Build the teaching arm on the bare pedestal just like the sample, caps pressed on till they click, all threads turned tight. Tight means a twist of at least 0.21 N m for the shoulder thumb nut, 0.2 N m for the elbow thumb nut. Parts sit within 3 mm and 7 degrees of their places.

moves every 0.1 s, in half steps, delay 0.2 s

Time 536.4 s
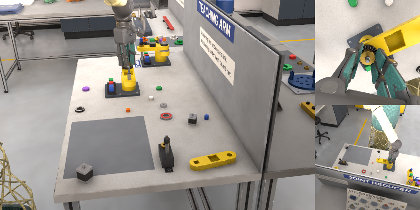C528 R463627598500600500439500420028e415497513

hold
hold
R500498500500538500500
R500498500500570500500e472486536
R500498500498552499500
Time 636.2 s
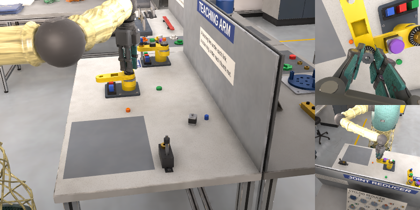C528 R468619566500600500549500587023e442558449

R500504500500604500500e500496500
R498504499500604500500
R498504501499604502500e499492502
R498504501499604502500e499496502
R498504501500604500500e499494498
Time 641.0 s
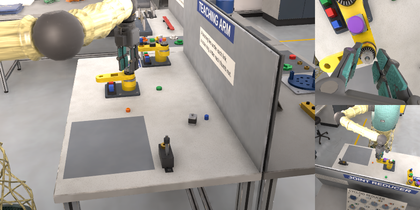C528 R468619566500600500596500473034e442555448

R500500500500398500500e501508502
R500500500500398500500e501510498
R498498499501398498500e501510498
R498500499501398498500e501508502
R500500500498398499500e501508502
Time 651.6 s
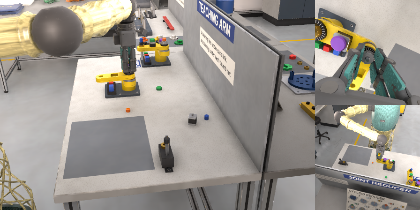C528 R468620566500600500517500401023e442552449

R500498500502602501500e498486501
R500498500502602501500e498486501
R500498500502602501500e498486501
R499498502500602500500e498484501
R499498502500602500500
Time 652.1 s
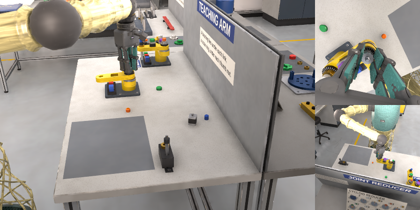C528 R468620566500600500422500438023e441547449

R500498500500590500500e498486501
R500498500500552500500
hold
hold
R499498502500500500511
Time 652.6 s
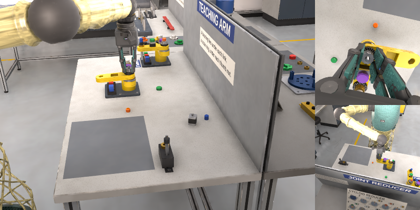C528 R468620566500600500400500495023e440544450

hold
hold
hold
R500500500500498500500
R500500500500468500500
R500500500500426500500e502514494
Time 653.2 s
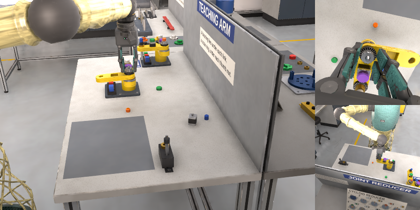C528 R468620566500600500400500495034e440544450

R498500499500404500500
R498502499500400500500e503518497
R499500502500398500500e503520497
R500500500500398500500e503520497
R500498500500398500500e502516499
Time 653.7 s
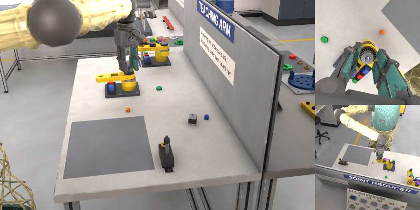C528 R468620566500600500424500435034e441547449

R500500500500398500500e502514499
R500502500501398498500e502516499
R500500500501398498500e501512496
R498500499500398500500e502512501
R499498502500396500500e502512501
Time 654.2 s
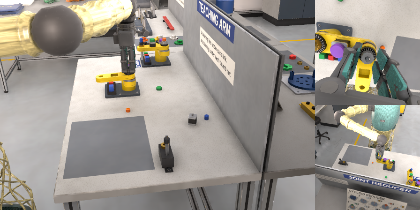C528 R468620566500600501521501402034e442552448

R499500502500396500500e502514501
R500500500500398500500e501510502
R500500500501398498500e501508502
R500500500501398498500e501508502
R498500499500398500500e502514501
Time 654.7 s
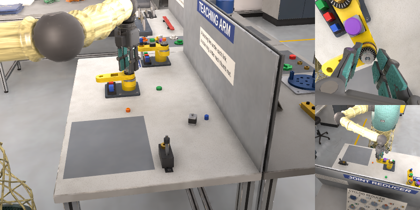C528 R468620566499600500589501454034e442555448

R498500499500398500500e502514501
R500500500501398498500e501508502
R499500502501398498500e501508502
R499498502500398500500e501508502
R500500500498398499500e501510502
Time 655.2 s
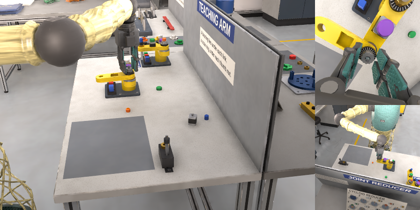C528 R468620566500600500582500557034e442558448

R500500500500398500500
R499500502500398500500e500504500
R500498500501398498500e501510498
R498500499500398500500e501510498
R500500500500428500500
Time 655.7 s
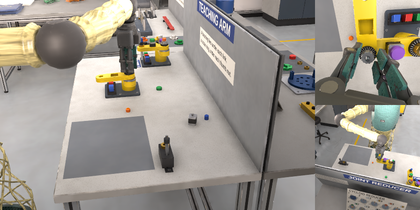C528 R468620566500600499509501600034e443560449

hold
R500498500500494500500
R500500500500500500482
R500500500
hold
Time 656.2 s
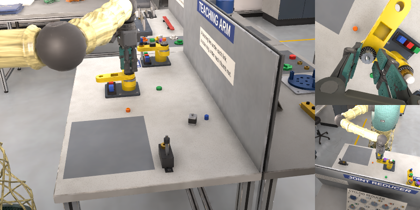C528 R468620566500600500458500591034e443560448

hold
hold
R500500500500530500492e500500500
R500500500500574500500e500500500
R500500500500596500500e500498500
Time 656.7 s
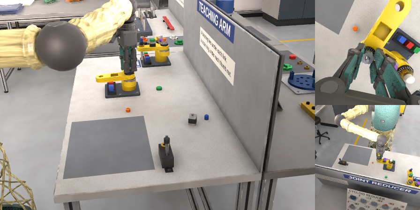C528 R468620566500600500461500592023e443561448

R500500500500602500500e500496500
R500500500500602500500
R500500500500602500500e499490502
R500500500500602500500e499494502
R500500500500602500500e499492502
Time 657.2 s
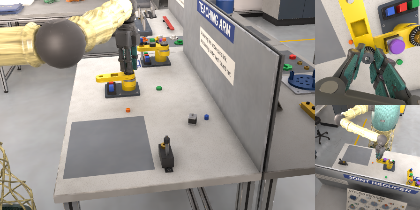C528 R468620566500600500558500582023e442559448

R500500500500602500500e499490502
R500500500500604500500e499490502
R500500500500604500500e499492502
R500500500502602501500e499492502
R499498502502602501500e499492498
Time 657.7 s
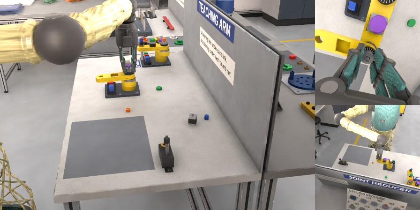C528 R468620566500600500600500507023e442557449

R499498502500602500500e499492498
R499498502500602500500
R500498500502602501500e498486499
R500498500502602501500e499494498
R500498500502604501500
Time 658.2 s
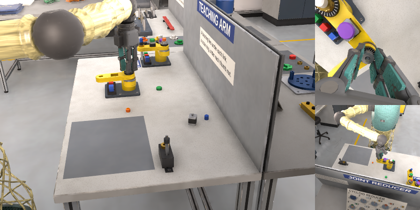C528 R468620566500600500554500416023e442553449

R500498500502604501500e498488499
R499498502500602500500
R499498502502602501500e498490499
R500498500502602501500
R500498500502602501500e498486501
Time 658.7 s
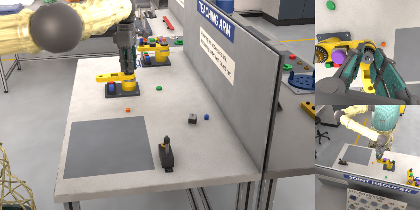C528 R468620566500600500469500405023e441550449

R500498500500602500500e498490499
R500498500500602500500
R500498500500602500500e497482503
R500498500500572500500
R500498500500530500500
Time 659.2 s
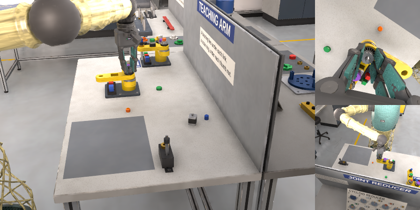C528 R468620566500600500402500482023e441545450

hold
hold
hold
R500498500500500500511
hold
hold
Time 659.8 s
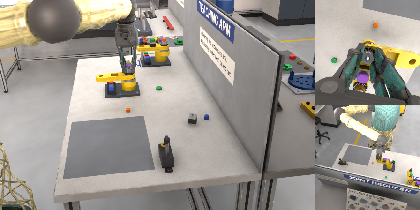C528 R468620566500600500400500495024e440544450

hold
R499500502500498500500
R499500502500468500500e502510499
R498500499500426500500
R498502499500404500500e502518492
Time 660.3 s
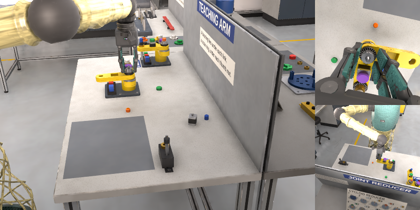C528 R468620566500600500401500485034e441545450

R499500502500400500500e503520497
R500500500500398500500e502516499
R500500500500398500500e502516499
R500500500500398500500e502516499
R500500500500398500500e502516499
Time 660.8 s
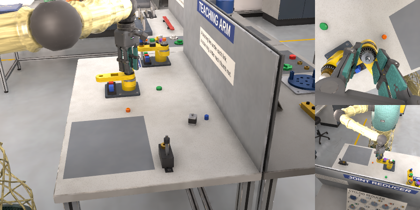C528 R468620566500600500446500416034e441548449

R500500500500398500500e502516499
R499500502501396498500e502512501
R499500502501398498500e502514501
R498500499500398500500e502514501
R500500500500398500500e502512501
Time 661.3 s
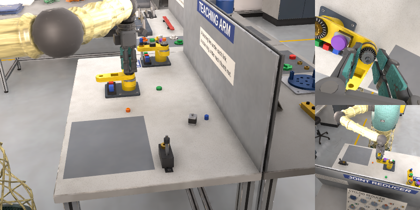C528 R468620566500600501540501408034e442553449

R500498500500398500500e501508502
R498500499500398500500e501508502
R498500499501398498500e502514501
R500500500501398498500
R500500500500398500500e501508502
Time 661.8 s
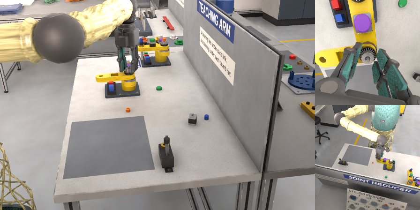C528 R468620566500600500600501491034e442557448

R499498502500398500500e501510502
R499500502501398498500e501510502
R500500500501398498500e501510498
R498500499500396500500e501510498
R500500500500398500500e501508502
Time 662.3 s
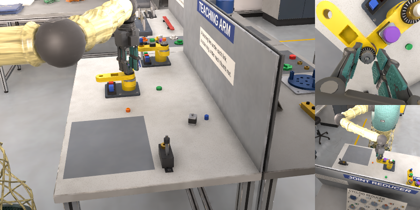C528 R468620566500600500563500578034e442559448

R499500502500398500500e501510502
R499500502500398500500e501510498
R500500500501398498500e500504500
R500498500501428498500
R498500499500470500500
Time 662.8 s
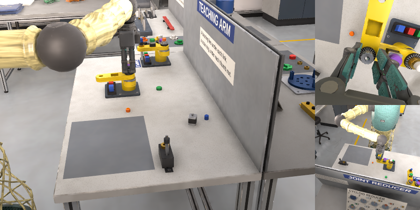C528 R468620566500600500470500596034e443561448

hold
R500500500500502500482
hold
hold
hold
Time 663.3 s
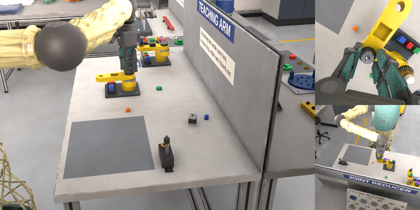C528 R468620566500600500459500591023e442561448

hold
R500500500500530500492e501506502
R500500500500572500500
R500500500500596500500e500496500
R500500500500602500500
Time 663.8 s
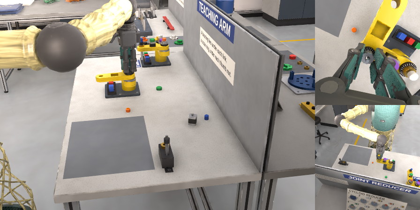C528 R468620566500600500483500599023e443560448

R500500500499604502500e499492502
R500500500499604502500e499494502
R500500500500602500500e499492502
R500500500500602500500e499490502
R500500500499602502500e499490502
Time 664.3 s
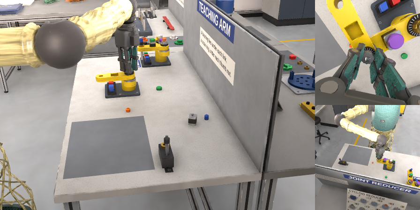C528 R468620566500600500573500569023e442559448

R500500500499602502500e499492502
R500500500499602502500e499492502
R500500500499602502500e499492502
R500500500500602500500e499492502
R500500500500602500500e499492498
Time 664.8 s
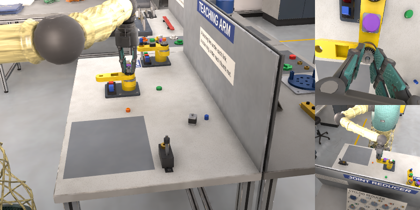C528 R468620566500600500598500478023e442556448

R500500500499602502500e499490502
R500500500499602502500e499486504
R500500500500604500500e498488499
R500500500500604500500e498490499
R500500500500602500500e498488499
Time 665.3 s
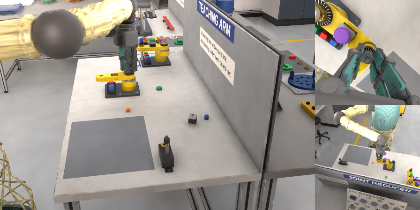C528 R468620566500600500536500407023e442553449

R500500500500602500500e498488499
R500500500500602500500e498488499
R500500500500602500500
R499500502500572500500e498488499
R499500502500530500500
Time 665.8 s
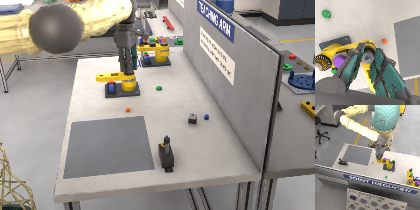C528 R468620566500600500443500418023e441549449

hold
hold
R500500500500542500500e499496498
R500500500500576500500
R500500500500556500500e498490499
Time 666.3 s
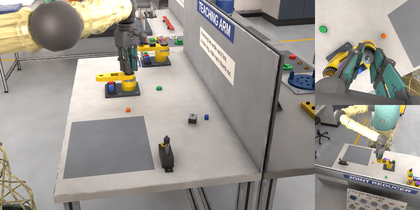C528 R468620566500600500430500428023e441549449

R499498502500522500500
hold
hold
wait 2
R500498500500522500500
R500498500500538500500e499496502
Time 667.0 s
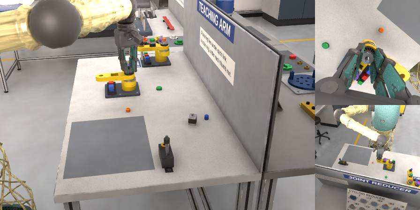C528 R468620566500600500411500454023e441547450

R499498502500528500500
hold
hold
R499498502500510500500
R499498502500516500500
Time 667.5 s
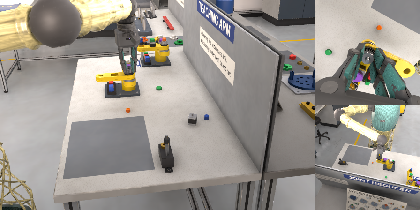C528 R468620566500600500404500471023e441547450

R500498500500518500500
R500498500500518500500
R499498502500518500500
R499498502500518500500e501504498
R499498502500518500500
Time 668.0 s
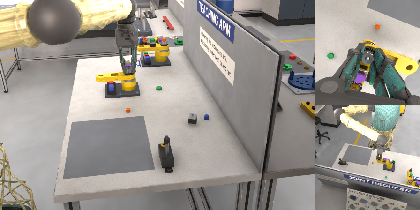C528 R468620566500600500401500484023e441545450

R499498502500518500500
R497500503500516500500e494464509
R496500505500516500500e483414524
R494500507500518500500e470376542
R494500507500518500500e456356561
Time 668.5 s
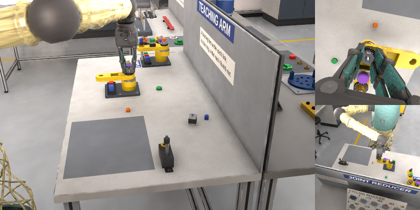C528 R468620566500600500400500499023e439537452

R497498503500516500500e454368564
R499498502500512500500e470424542
hold
hold
hold
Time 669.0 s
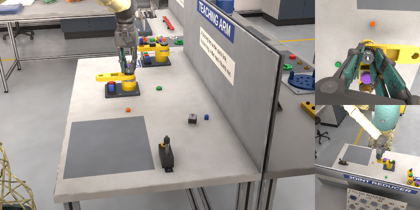C528 R468620566500600500401500511023e431512463

R496498505500516500500e467436551
R496498505500532500500e432380606
R496498505498540499500e421382623
R498498506498540499500e422406620
R499498504498540499500e427428615
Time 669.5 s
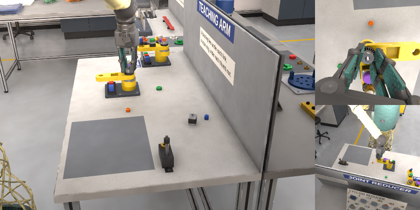C528 R468621566499600501403499523023e424499473

R499498504499534498500e443452588
hold
hold
hold
R500500500500500500500
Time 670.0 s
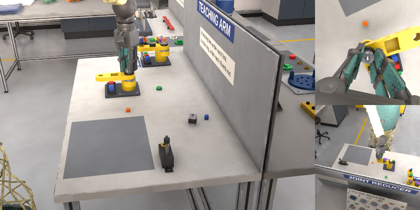C528 R468620566500600499413500550023e409484497

hold
hold
hold
R500500500500500500511
hold
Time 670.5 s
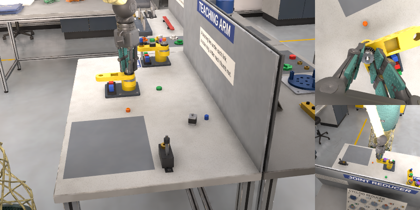C528 R468620566500600499413500550023e409484497

hold
hold
R499500502500490500500e498498501
R499498504500456500500e491494512
R497498503500424500500e498498499
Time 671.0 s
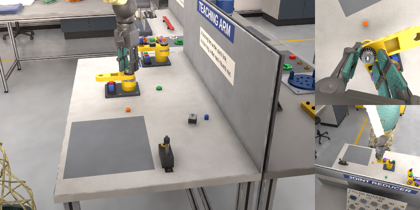C528 R468621566500600499413500550034e409484497

R498498501500412500500
R501500498500410500500
R501500496500408500500e537528442
R501500498500408500500
R500500500500410500500e534536443
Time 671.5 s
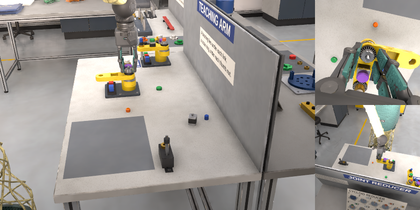C528 R468620566500600500403500478034e414487489

R500500500500422500500
R500500500500456500500
hold
hold
R500500500500500500482
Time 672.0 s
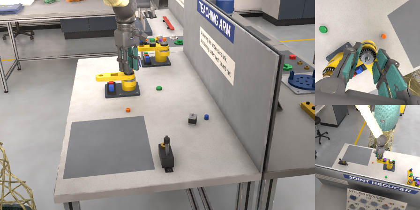C528 R468620566500600500435500424034e419493480

hold
hold
R498500501
hold
hold
